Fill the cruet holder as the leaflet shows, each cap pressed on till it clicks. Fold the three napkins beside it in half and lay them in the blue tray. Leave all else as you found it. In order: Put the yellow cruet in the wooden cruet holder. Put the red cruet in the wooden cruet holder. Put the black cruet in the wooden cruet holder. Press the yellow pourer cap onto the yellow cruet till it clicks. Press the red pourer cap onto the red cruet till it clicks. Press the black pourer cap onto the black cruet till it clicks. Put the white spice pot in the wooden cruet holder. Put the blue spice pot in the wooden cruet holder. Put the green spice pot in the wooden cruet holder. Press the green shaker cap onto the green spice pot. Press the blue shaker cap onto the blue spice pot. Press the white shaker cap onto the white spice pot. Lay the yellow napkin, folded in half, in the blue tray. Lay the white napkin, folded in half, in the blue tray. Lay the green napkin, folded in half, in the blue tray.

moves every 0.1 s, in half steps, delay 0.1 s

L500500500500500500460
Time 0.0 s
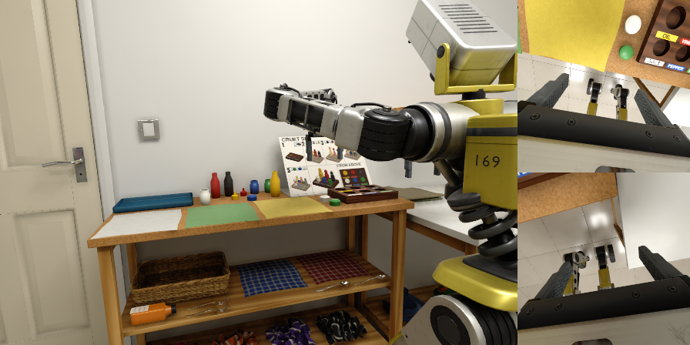C509 R639550497500600500597500524110e710506486 L556533507500600500597500525110e512487450

R511496496500502500500 L492502496504498501460
R527492491500504500500 L482504491509496503476
R548484487500508500500 L468504485517494507500
R570478482500510500500 L454506481524492509500
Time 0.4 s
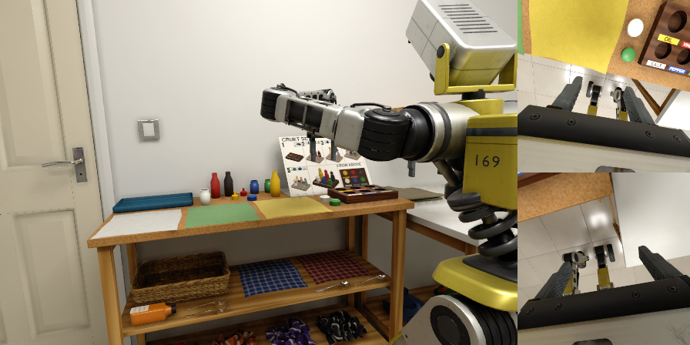C509 R645548496500600500598500521110e715505482 L552534506497600507596501527066e508487446

R581474476500512500500 L447508477526492509500
R581472476500512500500 L446508475526490510500
R581474476499512498500 L445508478528490510500
R583474478499512498500 L445508478528490510500
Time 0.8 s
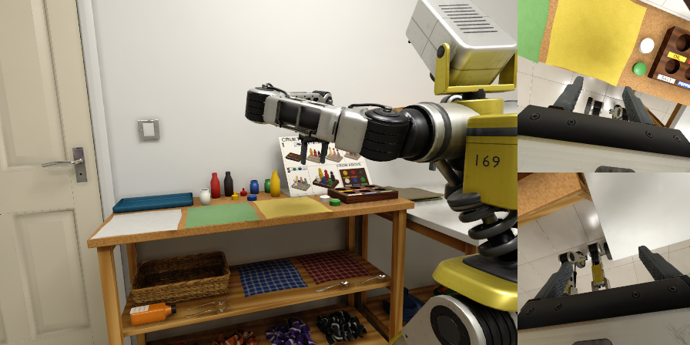C509 R662542491500600500599500513110e728505467 L541536501489596527594502534066e498489433

R583474478500514500500 L444508476526490510500
R581474476500514500500 L446508475526490510500
R575476478499512498500 L450506476526492509500
R565478481499510498500 L456506480523492507500
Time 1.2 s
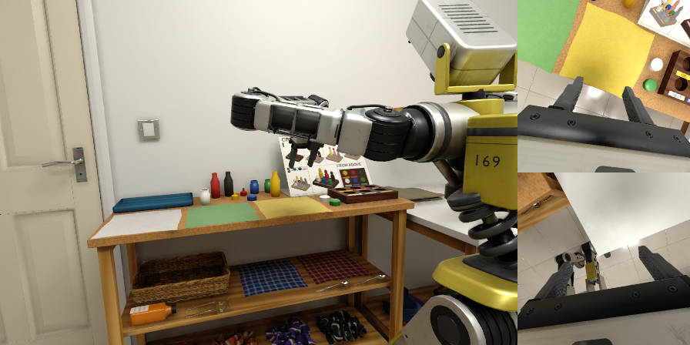C509 R680537486500600500600500503110e738506450 L529537495480587544591501541066e490494419

R550484486500508500500 L466504486517494507500
R535490491500506500500 L477504488510496505500
R520494496 L486502494505498503500
L493500498503498501500
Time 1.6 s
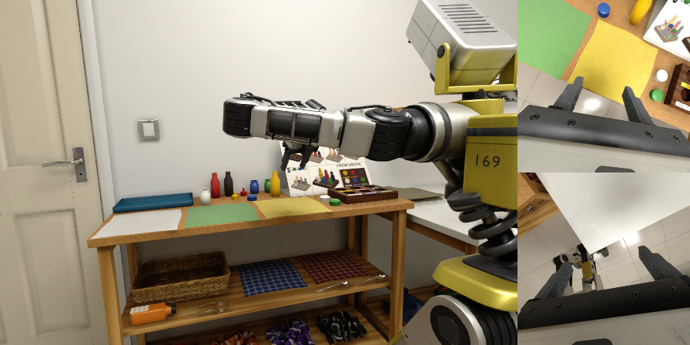C509 R688534484499600501600501499110e740507442 L524538493475582551590500544066e488497412

R502500499
hold
hold
B500500504
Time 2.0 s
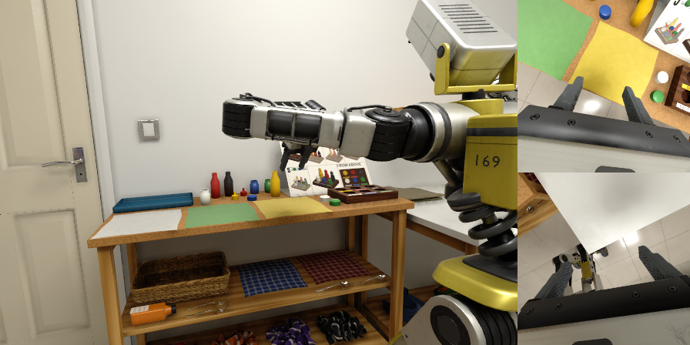C509 R688534484500600500600500499110e740507442 L523538493474582551590500544066e488497412

B502500515
B504500531
R497500503 L498502501 B505500546
L497502499 B506500558
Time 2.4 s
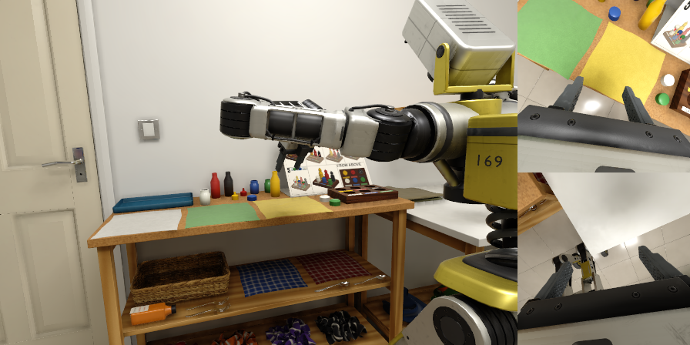C509 R680534491500600500600500507110e736507453 L516538486470582549586500551066e487497403

B507501566
L499500498 B508501571
B508501573
B507500571
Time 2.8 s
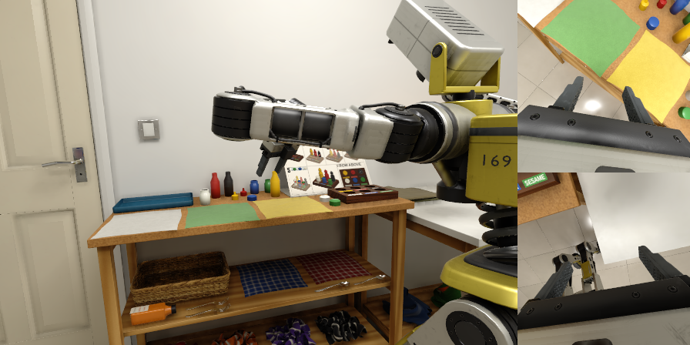C509 R658534505500600500596500527110e721507480 L498538466461582542573500568066e487497379

R500500500 B507500565
B506500556
B505500545
L501500502 B503500531
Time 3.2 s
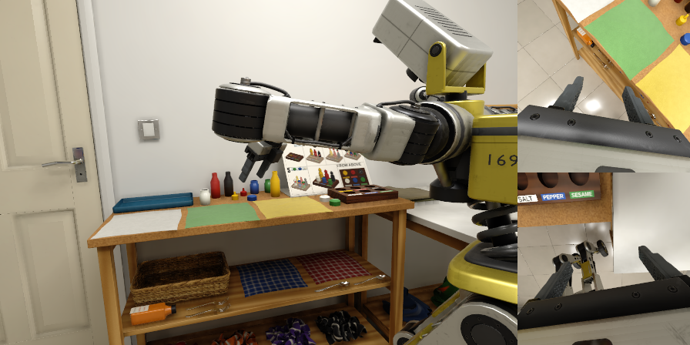C509 R641534513500600500591500542110e707507496 L489538449455582535562500579066e491497363

R502500499 B502500515
R504500499 L501500504 B506500503
L501500502 B519500499
B535500499
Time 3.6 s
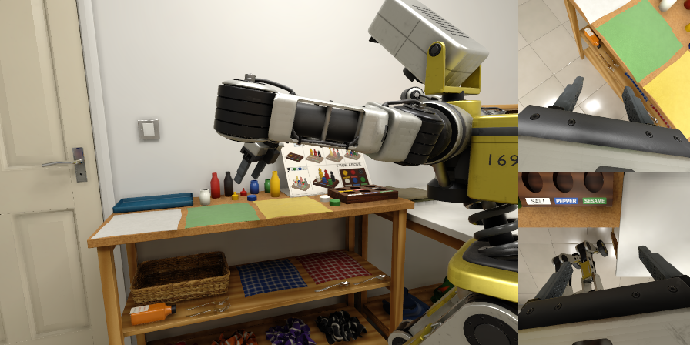C509 R635534516499600501589500546110e700507504 L485537447453582534559500581066e491497359

B547500500
B553500500
B552500501
B544500501
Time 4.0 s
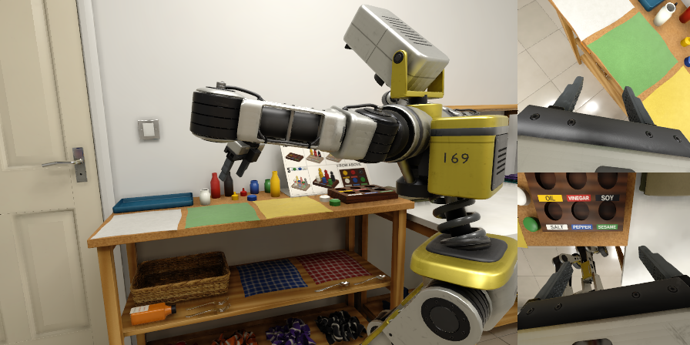C509 R620534532500600500589500546110e686507519 L470538463453582533558500581066e477497375

B530500500
B513500499
R503498497500500500500 B502500494
B499500484
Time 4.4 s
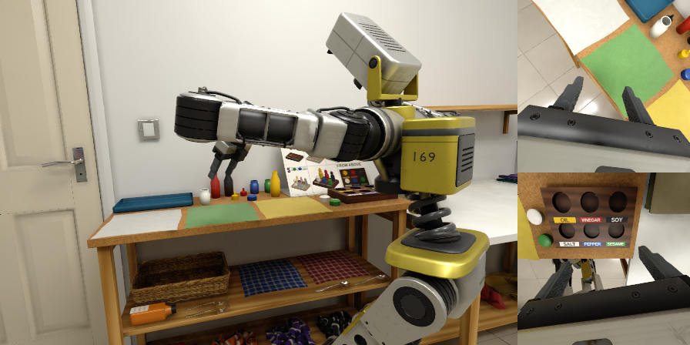C509 R615534538500600500589500545110e680507525 L465538470454582534559500581066e471497382

B501500471
R501502502 B503500459
L501500502 B504500448
B505500439
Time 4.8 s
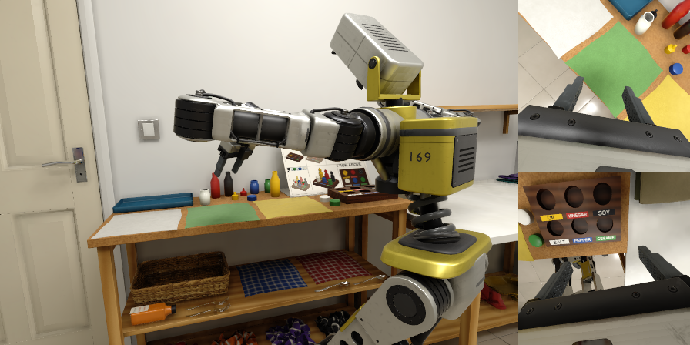C509 R627534535500600500594500535110e690507515 L470538484458582539568500574066e466497397

R502500499 L501500502 B506500432
L501500502 B506500426
B506500423
B506499422
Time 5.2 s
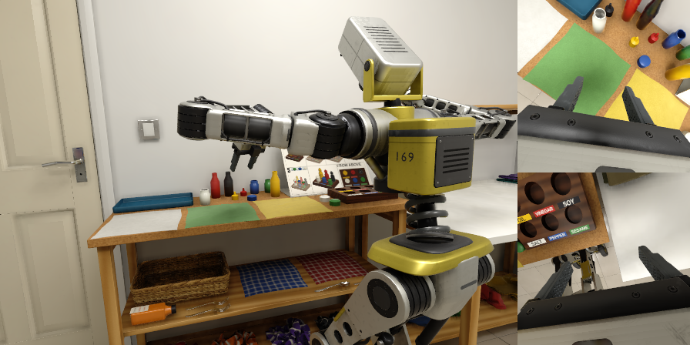C509 R647534527500600500599500514110e705507493 L483538511467582547582500557066e460497427

B506499423
B506500427
B505500432
B504500440
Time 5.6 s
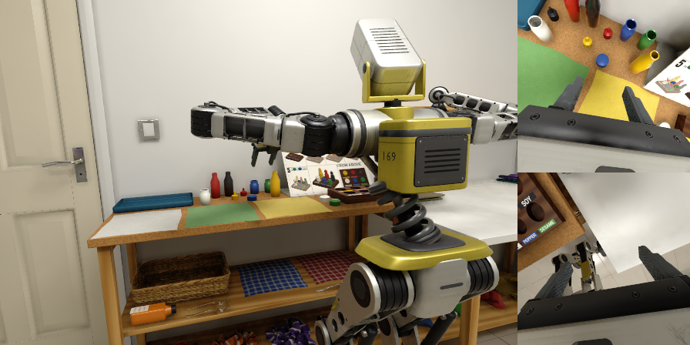C509 R666534514500600500600500492110e715507469 L502538535478582553592500538066e461497458

B504500449
B503500460
R498500501 B502500471
R498500501 L499500498 B501500484
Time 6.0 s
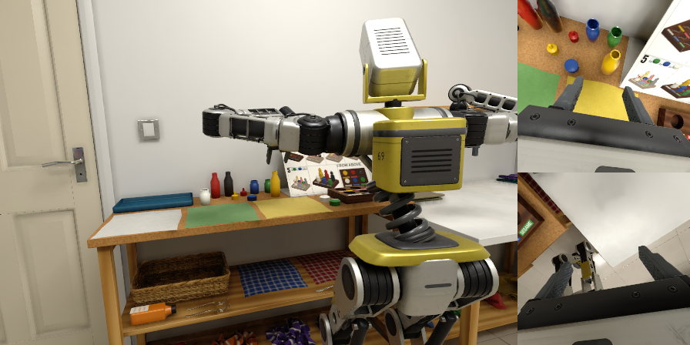C509 R675534505500600500598500479110e718507454 L516538547485582555597500526066e465497475

R499500503 L497500497
hold
hold
hold
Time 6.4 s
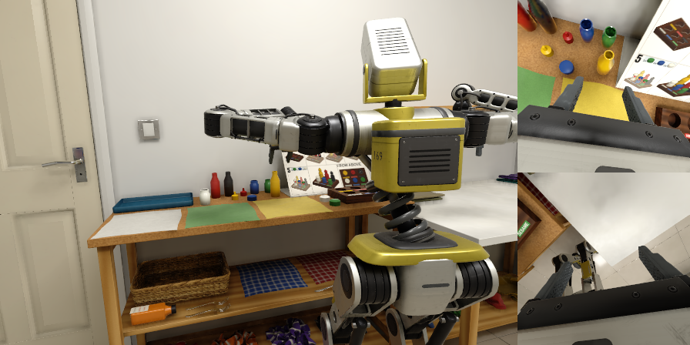C509 R676534505500600500598500479110e718507453 L516538547485582556597500525066e465497475

hold
L499510509500500500492
L496524520
L495538531
L493546538
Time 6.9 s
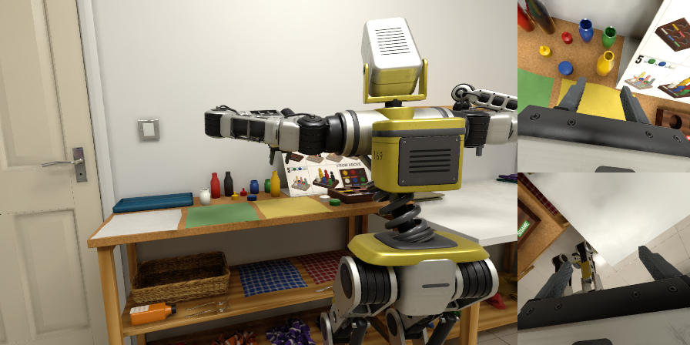C509 R676534505500600500598500479110e718507453 L516541550485582556597500525058e466498477

L492550540
L493552542500502500500
L493552542
L492552540
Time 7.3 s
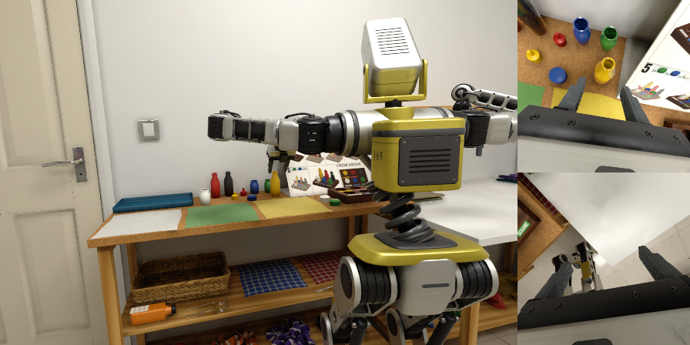C509 R676534505500600500598500479110e718507453 L514552559486582555597500525058e468502482

L491552538
L491552538
L492548534
L494540527
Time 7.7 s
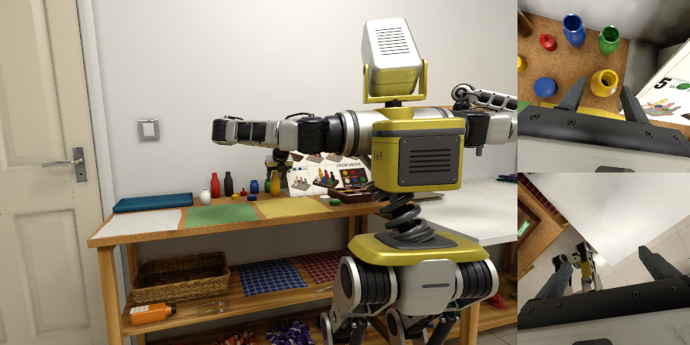C509 R676534505500600500598500479110e718507453 L512563567486582555597500524058e470505487

L495528518
L495518512
L498510507
hold
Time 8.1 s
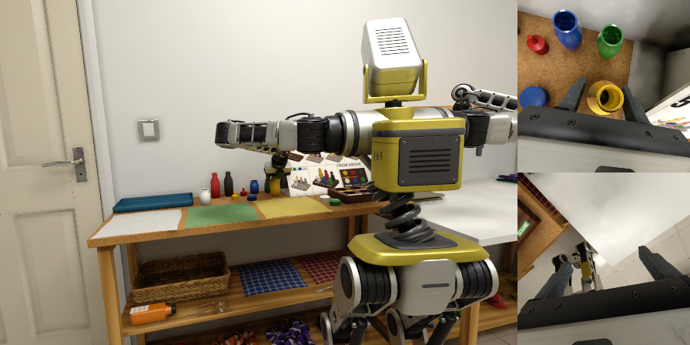C509 R676534505500600500598500479110e718507453 L511569571486582555597500524058e471507489

hold
hold
L500498500500500500494
hold
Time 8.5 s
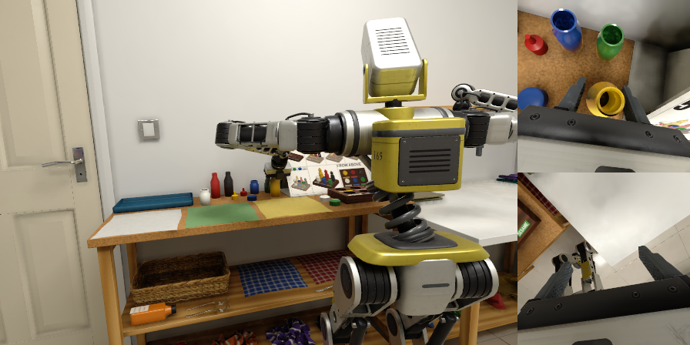C509 R676534505500600500598500479110e718507453 L511569571486582555597500524052e471507489

L500500500500500500494
Le500494500
L500500500500500500494
hold
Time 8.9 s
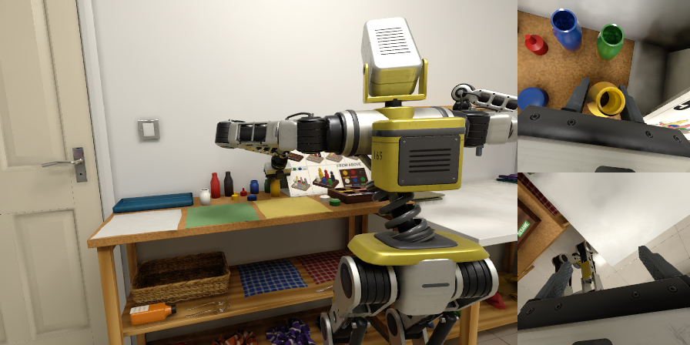C509 R676534505500600500598500479110e718507453 L511569571486582555597500524043e472507489

L502500499500500500494
hold
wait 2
L500482500
L501462497
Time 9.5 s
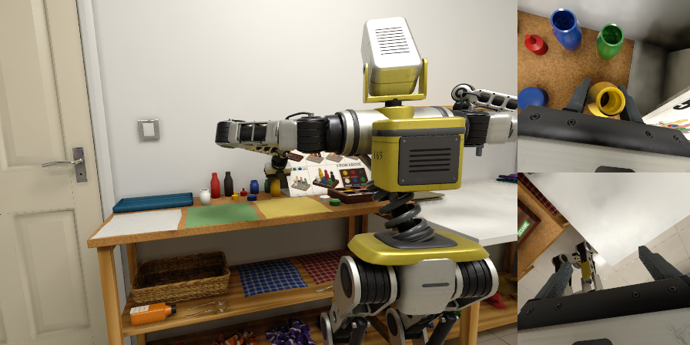C509 R676534505500600500598500479110e718507453 L511569571486582555597500524044e472507489

L506442487
L517434474
L530448455
L539468439
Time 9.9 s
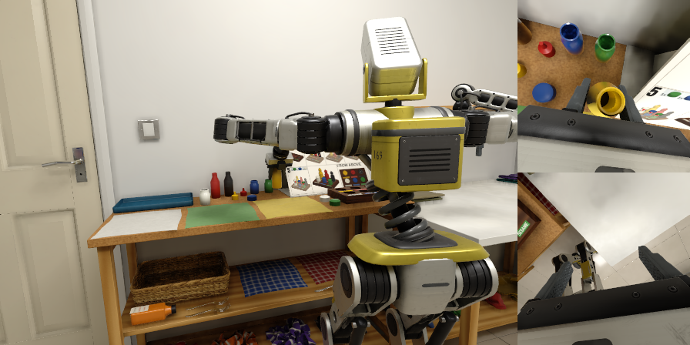C509 R676534505500600500598500479110e718507453 L515556565486582556597500524044e470502486

L546482435
L551486435e500486500
L562490444
L570490457499500498500
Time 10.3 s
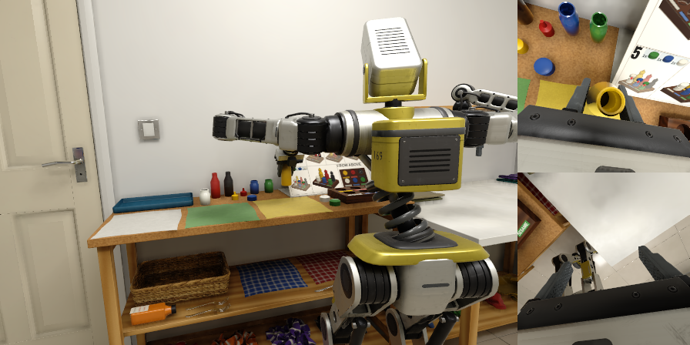C509 R676534505500600500598500479110e718507454 L526553552486582556597500524044e471500487

L579492473
L584496488
L585500502500500500500
L584500513
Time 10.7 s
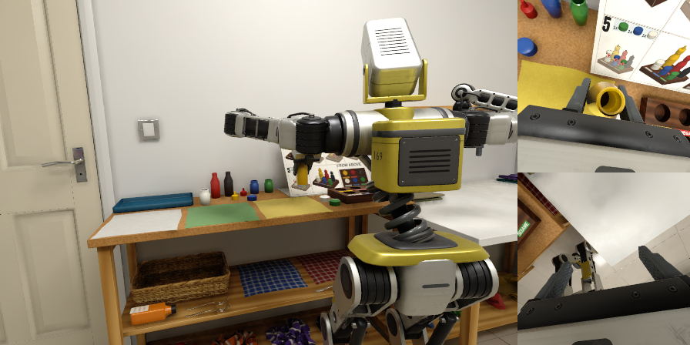C509 R676534505500600500598500479110e718507454 L543552549486582556597500525044e482498500

L585498515
L585498515
L585500515e577492545
L583500517
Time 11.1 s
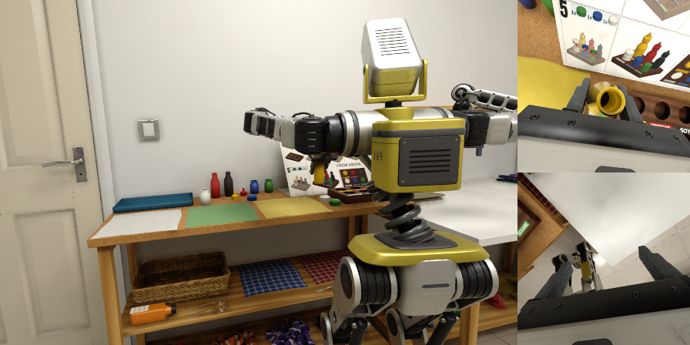C509 R676534505500600500598500479110e718507454 L562552552486582555597500525044e499497511

L583498517
L582502514
L567514512
L547524510
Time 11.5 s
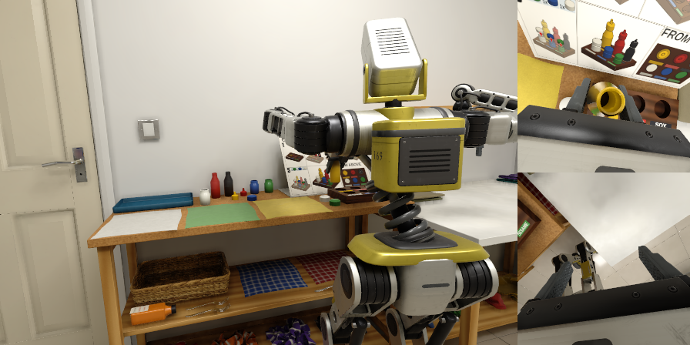C509 R676534505500600500598500479110e718507453 L577552555486582555597500525044e512496516

L525528505
L509526501
L502514499
hold
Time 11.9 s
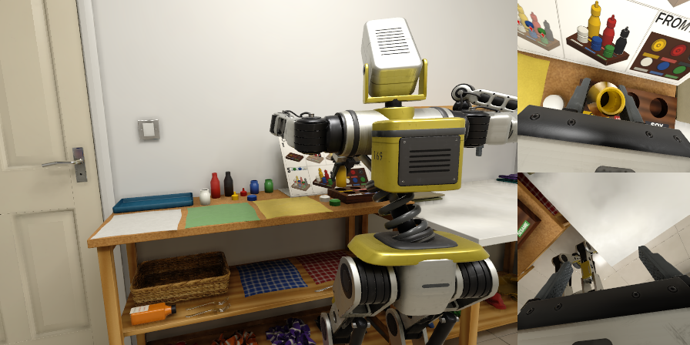C509 R676534505500600500598500479110e718507453 L582558556486582556597499525044e519500519

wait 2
L498500501
L498504501
L498508501
L500510500
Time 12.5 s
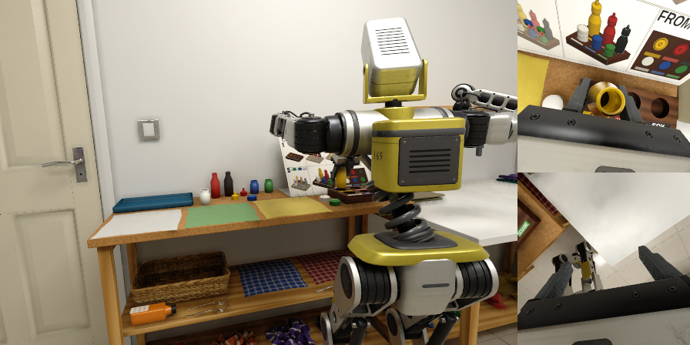C509 R676534505500600500598500479110e718507453 L581559556486582556597500524044e518500519

L500510500501500502500
L500510500
L500510500
L500510500
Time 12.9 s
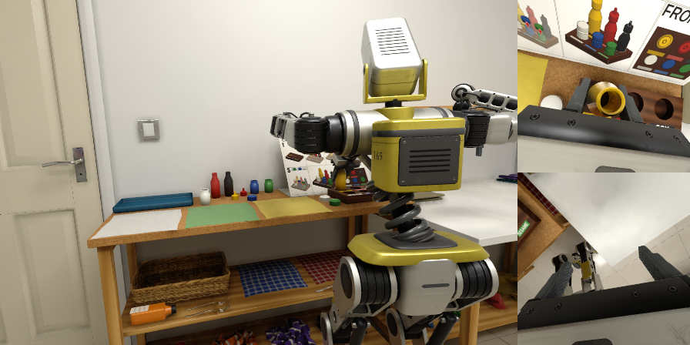C509 R676534505500600500598500479110e718507453 L581561556486582556597500524044e519501519

L500512500
L500512500
L500512500
L500510500
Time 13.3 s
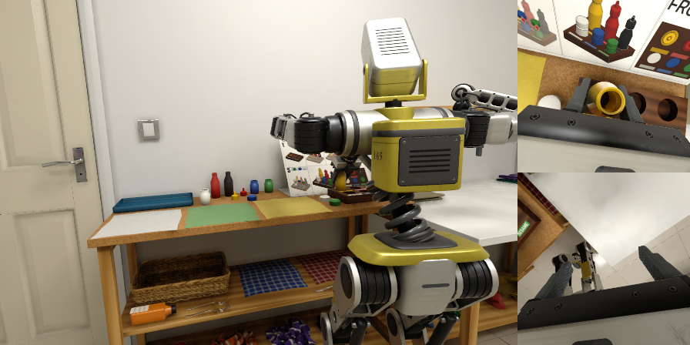C509 R676534505500600500598500479110e718507453 L581564557486582556597500524044e519503519

L500510500
L500510500
L500510500
L500508500
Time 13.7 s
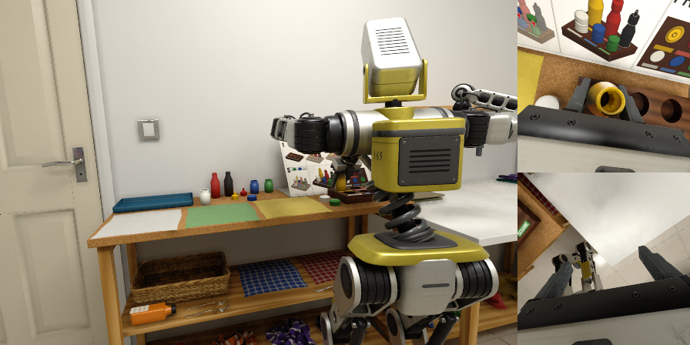C509 R676534505500600500598500479110e718507453 L581565557486582556597500525044e519504519

hold
L500500500
hold
hold
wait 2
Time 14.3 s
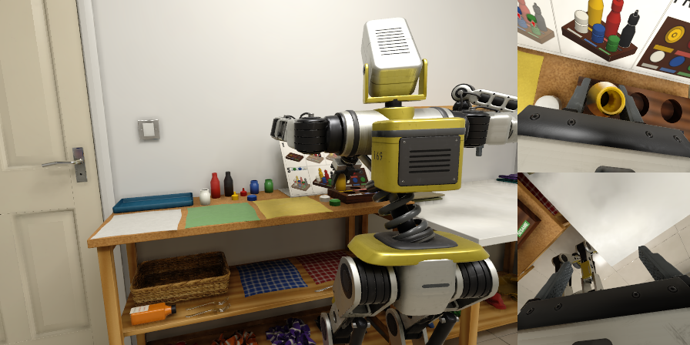C509 R676534505500600500598500479110e718507453 L581566557486582556597500524044e519504519

hold
L499500498500500500510
L499500498500500500509
L500500500
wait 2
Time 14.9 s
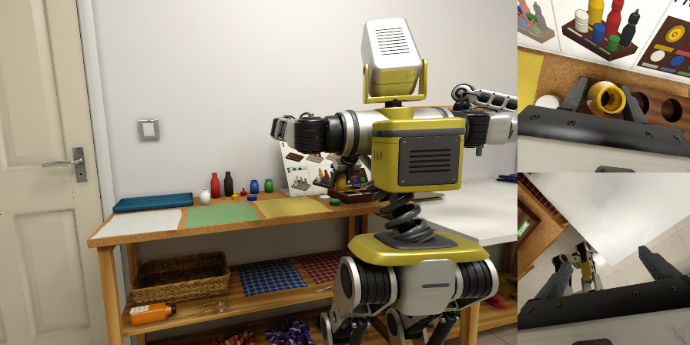C509 R676534505500600500598500479110e718507453 L581566557486582556597500525053e519504519

hold
L503484489
L505466477
L509446463
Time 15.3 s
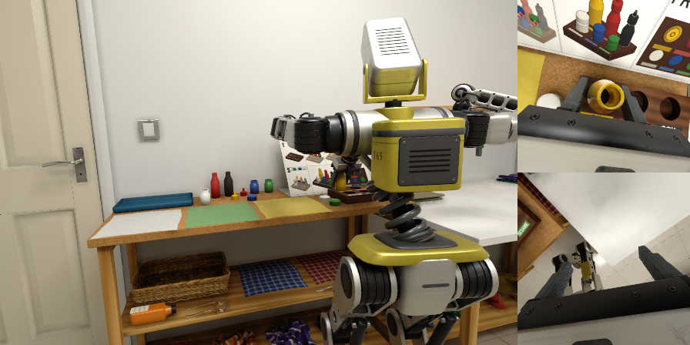C509 R676534505500600500598500479110e718507453 L582562554486582556597500524053e519502519

L511434455
L505428450
L492432454497502499500
L458454467
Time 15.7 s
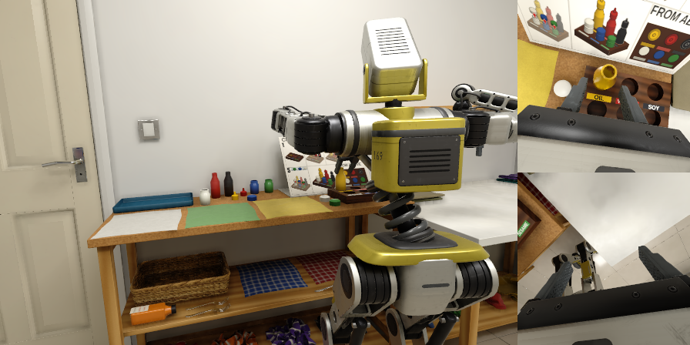C509 R676534505500600500598500479110e718507453 L583548544487582556597500524053e518494518

L427476481
L413490490
L412494493
L410496495
